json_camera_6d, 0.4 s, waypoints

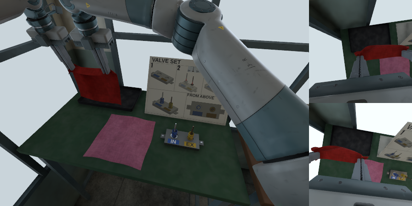R -208 -140 579, 4 60 80, 98 13 -14, 3. L -377 -163 606, 4 60 80, 98 13 -14, 2. Base. Head -13 41. Camera 534, 0 -76 -65
{"right": {"position": [-0.208, -0.140, 0.579], "rotation": [0.186, -0.792, 0.582, 0.982, 0.126, -0.142], "gripper": 0.003}, "left": {"position": [-0.377, -0.163, 0.606], "rotation": [0.189, -0.791, 0.582, 0.981, 0.129, -0.144], "gripper": 0.002}, "base": [0.000, 0.000, 0.000], "head": [-0.228, 0.708]}

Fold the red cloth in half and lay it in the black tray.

{"right": {"position": [-0.200, -0.132, 0.671], "rotation": [0.179, -0.879, 0.442, 0.982, 0.129, -0.140], "gripper": 0.004}, "left": {"position": [-0.369, -0.150, 0.701], "rotation": [0.179, -0.878, 0.443, 0.981, 0.126, -0.145], "gripper": 0.000}, "base": [-0.001, 0.000, 0.000], "head": [-0.228, 0.708]}
